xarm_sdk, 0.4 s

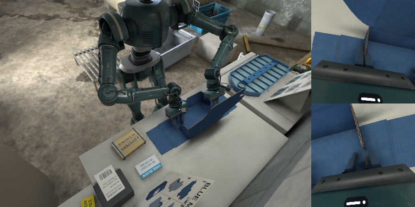R 495 -119 27, 42 -3 -91, -6 -100 1, 35. L 548 116 49, 52 -4 -85, -8 -100 -1, 2. Base. Camera 803 -549 802, -49 41 -77, 60 80 4
right.set_servo_cartesian([495.1, -118.5, 26.9, 179.4, -24.8, -3.2])
right.set_gripper_position(270)
left.set_servo_cartesian([548.1, 115.8, 49.1, -179.6, -31.4, -4.8])
left.set_gripper_position(17)
base.move(0.0, 0.0, 0.0)

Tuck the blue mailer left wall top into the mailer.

right.set_servo_cartesian([513.5, -120.5, 15.5, 179.3, -25.2, -3.3])
left.set_servo_cartesian([546.9, 115.1, 40.7, -179.0, -30.2, -5.6])
left.set_gripper_position(0)
base.move(-0.1, 0.0, 0.0)
